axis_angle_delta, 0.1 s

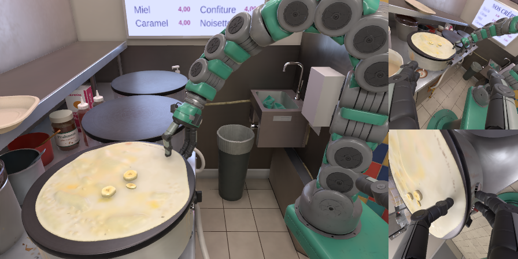R 498 -366 1059, 51 27 -82, -72 -38 -57, 40, tips 0 -8 144, 12 50 147, -12 50 147. L 408 112 1255, 22 -92 -32, -87 -34 37, 126, tips 0 75 145, 12 -74 147, -12 -74 147. Camera 573 250 1466, -20 -86 -47, -97 23 0

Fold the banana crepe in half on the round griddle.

right position: 0.0 0.0 -0.2; rotation: -0.30 0.95 -0.04 0.1; gripper: 3.7; thumb: 0.0 0.3 -0.1; index: 0.0 0.0 0.0; middle: 0.0 0.0 0.0
left position: 0.0 0.0 0.0
